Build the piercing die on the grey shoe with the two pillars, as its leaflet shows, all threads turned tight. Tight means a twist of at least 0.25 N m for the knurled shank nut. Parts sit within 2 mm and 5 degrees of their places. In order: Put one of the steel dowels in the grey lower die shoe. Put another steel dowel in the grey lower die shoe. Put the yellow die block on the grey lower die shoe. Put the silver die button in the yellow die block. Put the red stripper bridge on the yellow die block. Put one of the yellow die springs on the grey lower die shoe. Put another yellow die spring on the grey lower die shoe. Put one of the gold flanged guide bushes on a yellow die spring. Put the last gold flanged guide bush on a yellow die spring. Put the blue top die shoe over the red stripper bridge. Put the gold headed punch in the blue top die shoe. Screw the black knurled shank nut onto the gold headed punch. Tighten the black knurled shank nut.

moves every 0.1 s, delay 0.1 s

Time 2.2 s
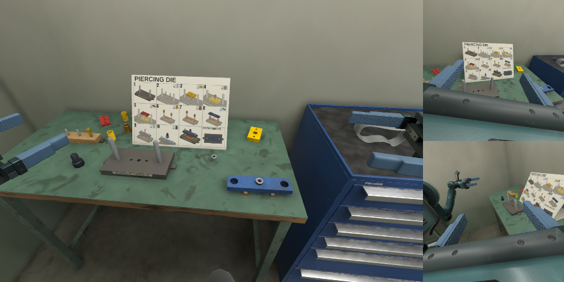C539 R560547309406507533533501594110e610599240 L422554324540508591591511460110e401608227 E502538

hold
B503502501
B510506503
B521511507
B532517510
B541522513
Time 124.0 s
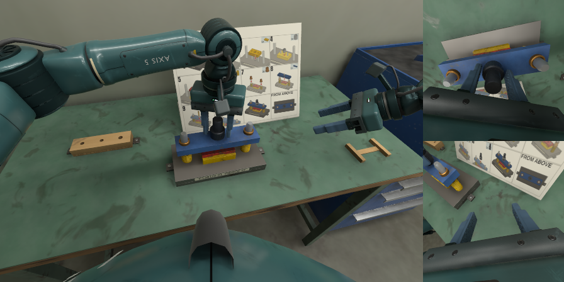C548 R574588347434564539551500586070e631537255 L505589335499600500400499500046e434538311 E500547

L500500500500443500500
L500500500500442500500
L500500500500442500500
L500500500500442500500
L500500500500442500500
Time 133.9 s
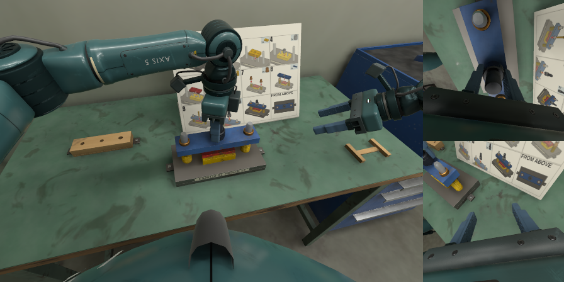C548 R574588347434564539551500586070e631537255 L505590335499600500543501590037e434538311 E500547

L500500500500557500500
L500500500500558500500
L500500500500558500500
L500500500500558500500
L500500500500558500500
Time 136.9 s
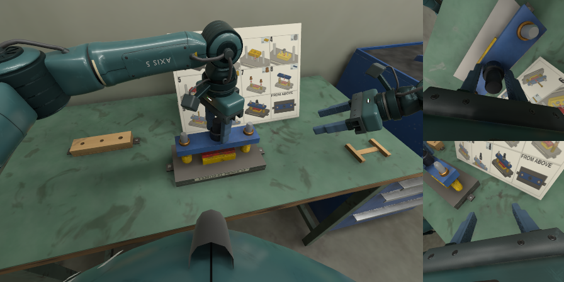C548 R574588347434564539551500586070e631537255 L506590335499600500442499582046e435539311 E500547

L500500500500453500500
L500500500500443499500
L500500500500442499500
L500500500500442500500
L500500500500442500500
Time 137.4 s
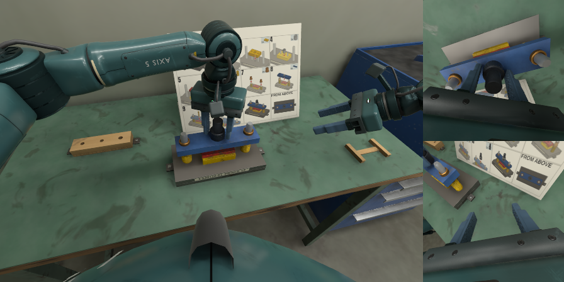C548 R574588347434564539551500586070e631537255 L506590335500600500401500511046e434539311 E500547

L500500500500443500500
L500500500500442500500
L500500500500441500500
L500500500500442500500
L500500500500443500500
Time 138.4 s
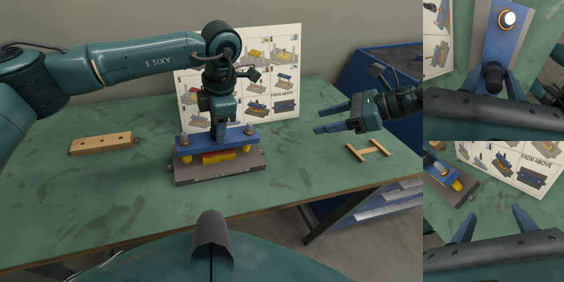C548 R574588347434564539551500586070e631537255 L506590335500600499540499408046e434539311 E500547

L500500500501442500500
L500500500501442500500
L500500500500442500500
L500500500500442500500
L500500500500442500500
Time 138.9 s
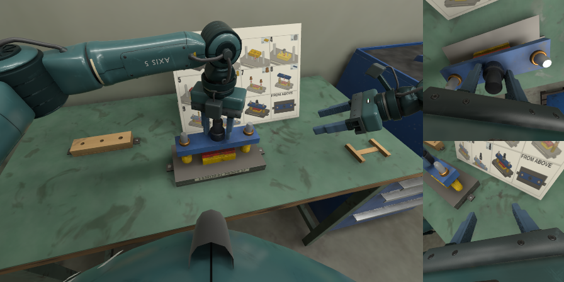C548 R574588347434564539551500586070e631538255 L505590335500600500599500488046e434538311 E500547

L500500500500442500500
L500500500500442500500
L500500500500442500500
L500500500500442500500
L500500500500445500500
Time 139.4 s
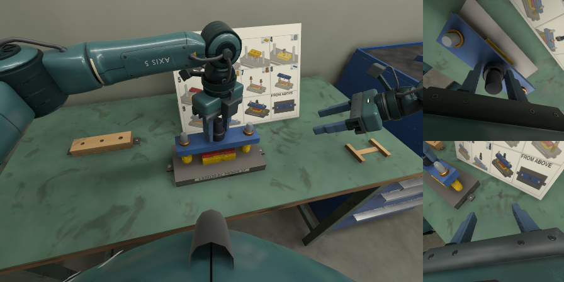C548 R574588347434564539551500586070e631538255 L505590335500600500560500580046e434538311 E500547

L500500500500465500500
hold
L500500500500498500500
L500500500500500500480
hold
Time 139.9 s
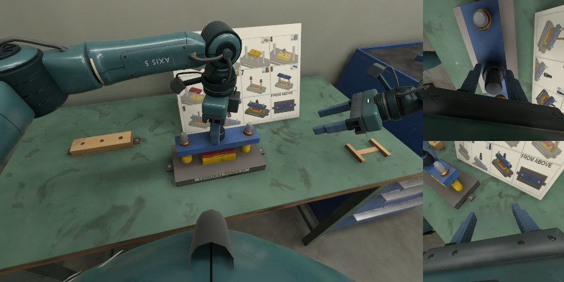C548 R574588347434564539551500586070e631538255 L505590335499600500522500598046e434538311 E500547

hold
hold
hold
hold
L500500500500523500500
L500500500500546500500
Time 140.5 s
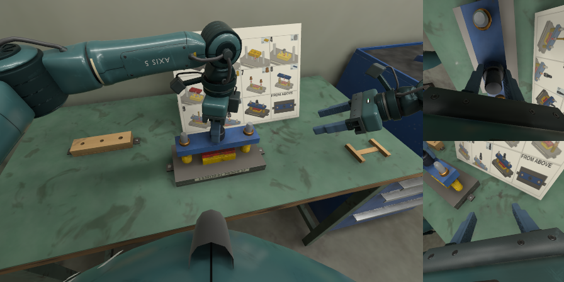C548 R574588347434564539551500586070e631538255 L505590335500600500533500594038e434538311 E500547

L500500500500557500500
L500500500500558500500
L500500500500559500500
L500500500500558500500
L500500500500558500500
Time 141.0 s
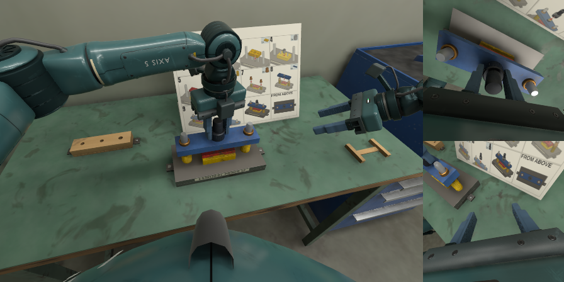C548 R574588347434564539551500586070e631538255 L506590335500600500598500519038e434538311 E500547

L500500500500558500500
L500500500500558500500
L500500500500558500500
L500500500500558501500
L500500500500558501500
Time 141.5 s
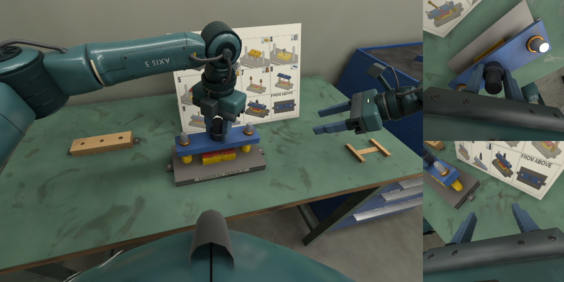C548 R574588347434564539551500586070e631538255 L506590335500600500566500425038e434539311 E500547

L500500500500558500500
L500500500500559500500
L500500500500558500500
L500500500500558500500
L500500500500558500500
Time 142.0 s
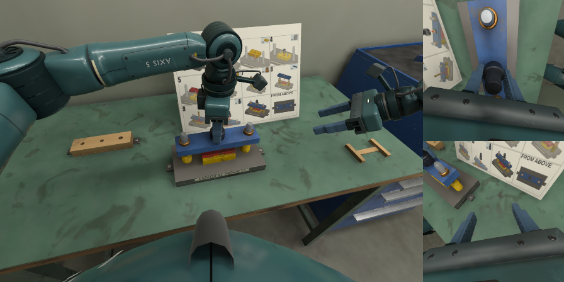C548 R574588347434564539551500586070e631538255 L506590335499600500468499405038e434539311 E500547

L500500500500559500500
L500500500500558500500
L500500501500559500500
L500500501500558500500
L500500501500558500500
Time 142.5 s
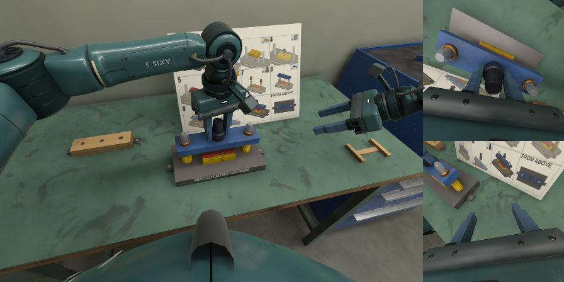C548 R574588347434564539551500586070e631538255 L506590335499600500404499470038e434539311 E500547

L500500501500558500500
L500500501500558500500
L500500501500559500500
L500500501500554501510
L500500501500535501508
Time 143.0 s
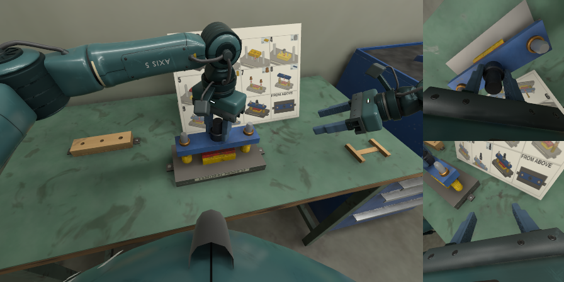C548 R574588347434564539551500586070e631538255 L506590335499600500433500574043e434539311 E500547

L500500500500514500500
hold
hold
hold
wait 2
L500500500500477500500
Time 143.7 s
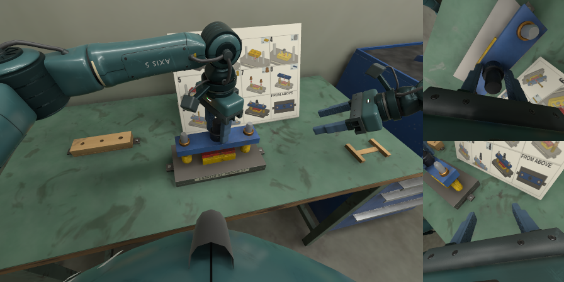C548 R574588347434564539551500586070e631538255 L505590335499600500442500582046e434539311 E500547

L500500500500453500500
L500500500500443500500
L500500500500442500500
L500500500500442500500
L500500500500442500500
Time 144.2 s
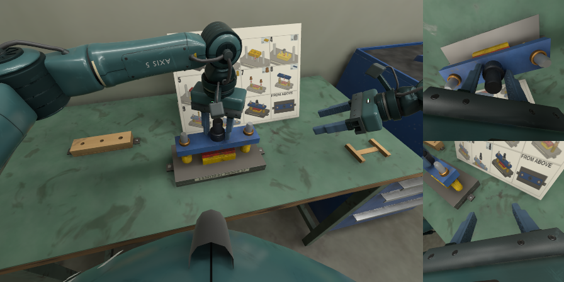C548 R574588347434564539551500586070e631538255 L505590335499600500401499511046e434539311 E500547

L500500500500442500500
L500500500500442500500
L500500499500442500500
L500500499500442500500
L500500500501442500500
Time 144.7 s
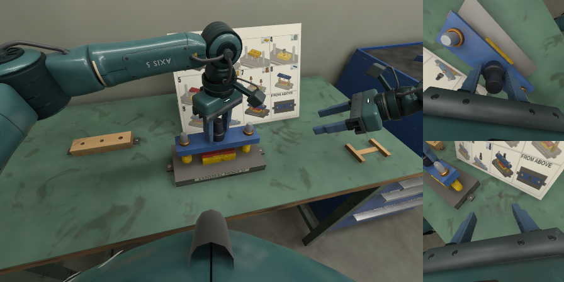C548 R574588347434564539551500586070e631538255 L506590335499600499440499420046e434539311 E500547

L500500501501442500500
Re500500499 L500500500500442500500e499496500
L500500500500442500500
L500500500500442500500
L500500500501442500500
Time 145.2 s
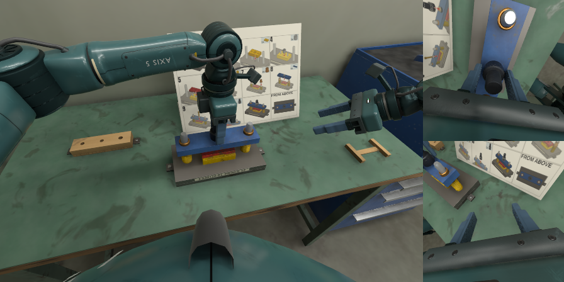C548 R574588347434564539551500586070e631537255 L505590335499600499540500408046e434538311 E500547

L500500500501442500500
L500500500500442500500
L500500500500441500500
L500500500500442500500
L500500500501443500500
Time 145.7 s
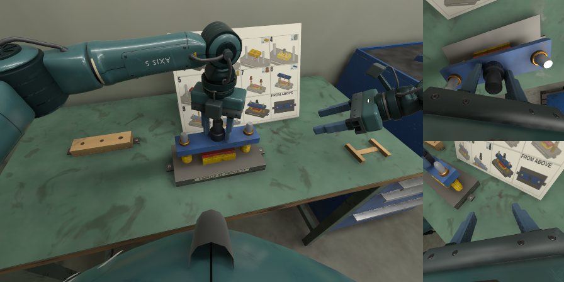C548 R574588347434564539551500586070e631537255 L505590335499600499599501489046e434538311 E500547

L500500500501442500500
L500500500500442500500
L500500501500442500500
L500500500500442500500
L500500500500445500500
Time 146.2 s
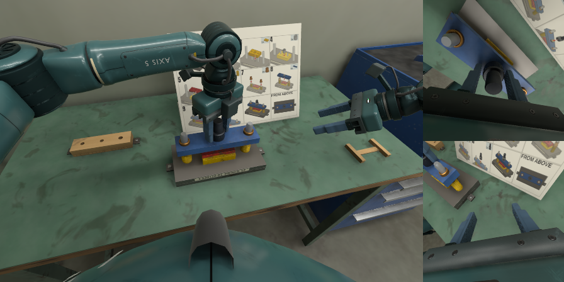C548 R574588347434564539551500586070e631537255 L505590335499600500560501580046e434538311 E500547

L500500500500465500500
L500500500500487500500
hold
L500500500500500500480
hold
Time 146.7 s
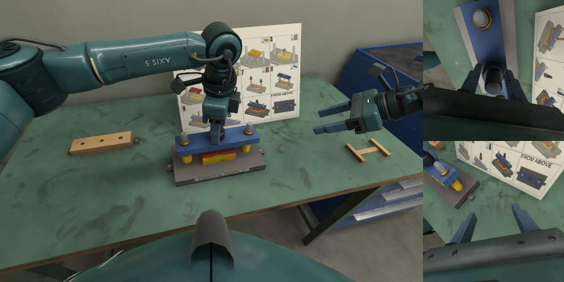C548 R574588347434564539551500586070e631537255 L506590335499600500522500598046e434538311 E500547

hold
hold
hold
hold
L500500500500521500500
L500500500500542500500
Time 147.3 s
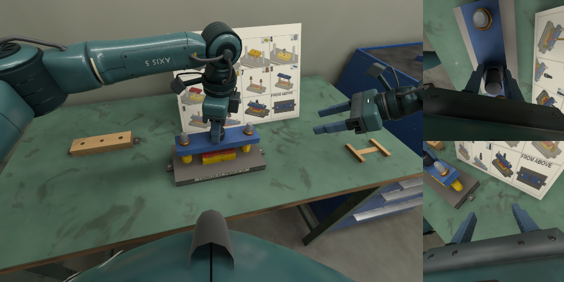C548 R574588347434564539551500586070e631537255 L505590335499600500524500597037e434538311 E500547

L500500500500552500500
L500500500500552500500
L500500500500552500500
L500500500500552500500
L500500500500553500500
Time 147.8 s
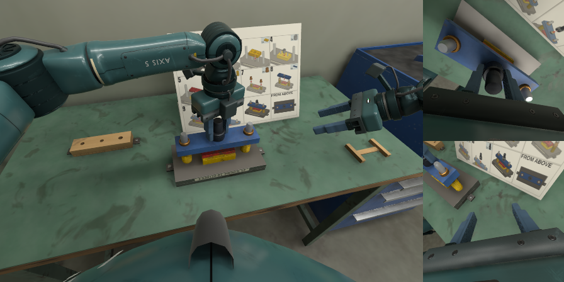C548 R574588347434564539551500586070e631537255 L505590335499600500592500539037e434538311 E500547

L500500500500552500500
L500500500500552500500
L500500500500552500500
L500500500500553501500
L500500500500552501500
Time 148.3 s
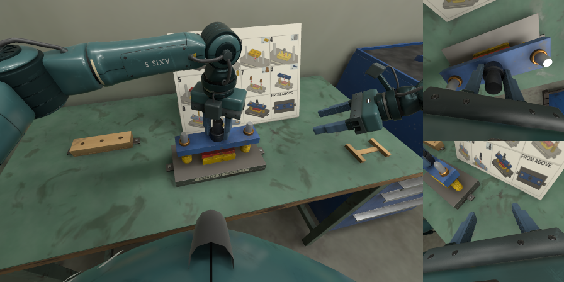C548 R574588347434564539551500586070e631537255 L506590335500600500586500449037e434538311 E500547

L500500500500553501500
L500500500500553501500
L500500500500553501500
L500500500500552500500
L500500500500552500500
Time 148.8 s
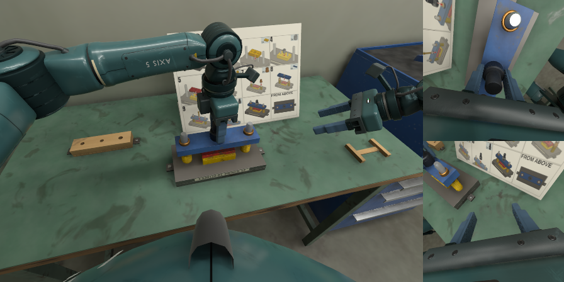C548 R574588347434564539551500586070e631537255 L506590335499600500518500402037e434539311 E500547

L500500500500552500500
L500500500500552500500
L500500500500551500500
L500500500500543500500
L500500501500534500500
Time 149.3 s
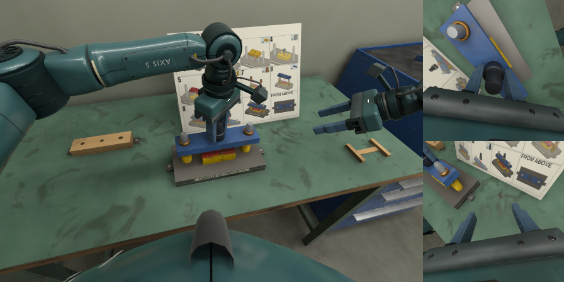C548 R574588347434564539551500586070e631537255 L506591335499600500426500433037e434539311 E500547

L500500501500529500500
L500500501500528500500
L500500501500527500500
L500500501500526501500
L500500501500517501500
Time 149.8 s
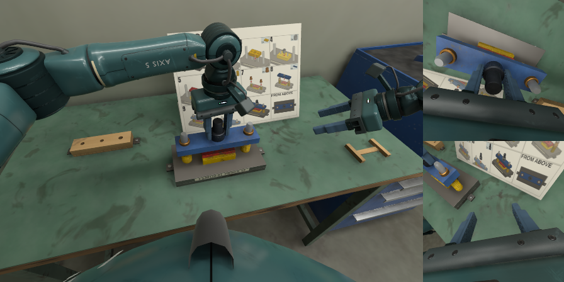C548 R574588347434564539551500586070e631537255 L506591335500600500404500473037e434539311 E500547

L500500500
L500500500500502500500
hold
L500500500500502500500
L500500500500508500500
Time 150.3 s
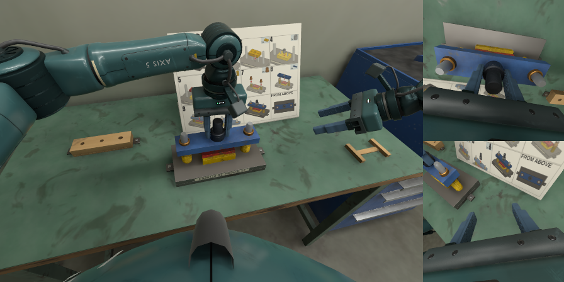C548 R574588347434564539551500586070e631537255 L506591335499600500401499488037e434539311 E500547

L500500500500514500500
L500500500500511500500
hold
L500500499500502500500
hold
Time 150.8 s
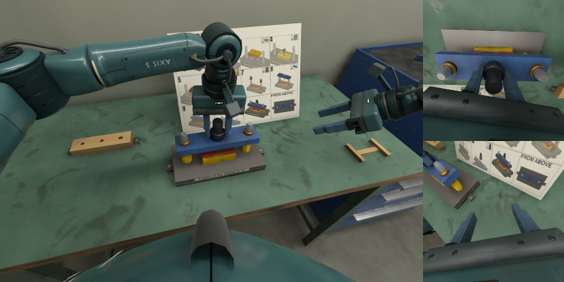C548 R574588347434564539551500586070e631537255 L506591335499600500400499500037e434539311 E500547

L500500499500502500500
L500500499500508500500
L500500500500514500500
L500500500500511500500
hold
hold
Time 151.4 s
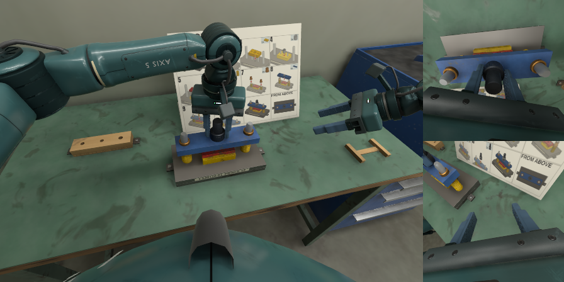C548 R574588347434564539551500586070e631537255 L506591335500600500401500513038e434539311 E500547

L500500500499508500500
L500500500499514500500
L500500500500512501500
hold
hold
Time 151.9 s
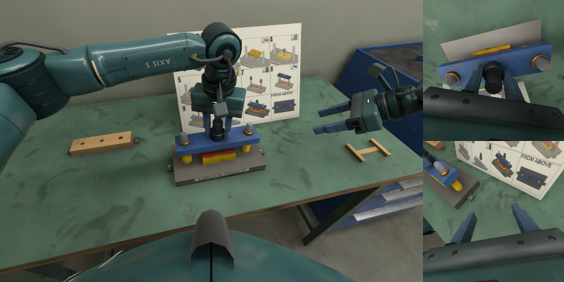C548 R574588347434564539551500586070e631537255 L506591335499600500404499526038e434539311 E500547

L500500500500508500500
L500500500500514500500
L500500500500511500500
hold
hold
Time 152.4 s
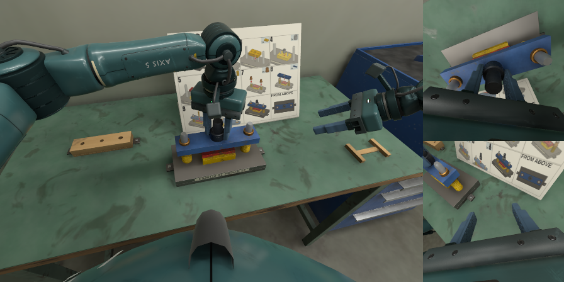C548 R574588347434564539551500586070e631537255 L506591335500600500408500538038e434539311 E500547

L500500500500508500500
L500500500500514500500
L500500500500512500500
hold
hold
